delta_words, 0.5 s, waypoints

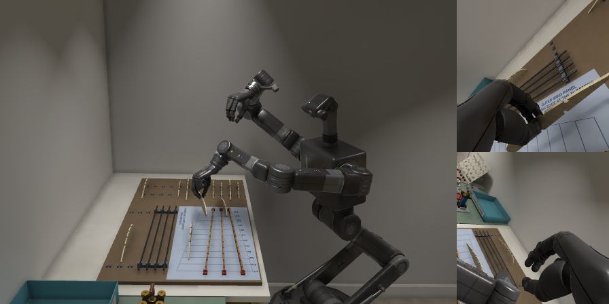R 39 376 1619, -26 94 -21, -73 -34 -59, 14, tips 15 32 125, 23 62 125, 7 61 125, -10 40 66, -22 40 59. L -92 699 1564, -1 97 -24, 97 7 25, 0, tips 15 -39 124, 24 -53 125, 6 -53 125, -10 -42 56, -22 -41 51. Base. Camera 820, 1 31 95, 100 -4 0

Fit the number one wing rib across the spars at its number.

R right 0 open 1t500500499i500500500m500501500r500500499l500500500 L right 34 up 13 near 170 tipnear 1 ccw 35t502483493i498509496m499509496r500501500l501501501 B500500500
